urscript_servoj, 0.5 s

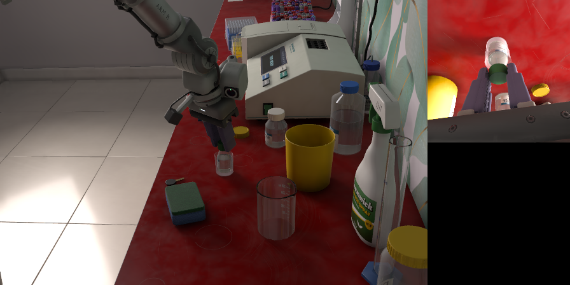R joints -8 65 0 75 0 24 0, 676 87 79, 28 4 -96, -14 99 0, 26. Torso joints 217. Camera 94 -654 594, 53 70 -48, 78 -62 -6
servoj([-0.1331, 1.1265, -0.0002, 1.3136, 0.0037, 0.4170, -0.0070])
rq_move(185)
set_torso([0.217])

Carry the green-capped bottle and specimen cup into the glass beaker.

servoj([-0.1227, 1.0251, -0.0185, 1.3668, 0.0161, 0.4812, 0.0198])
rq_move(255)
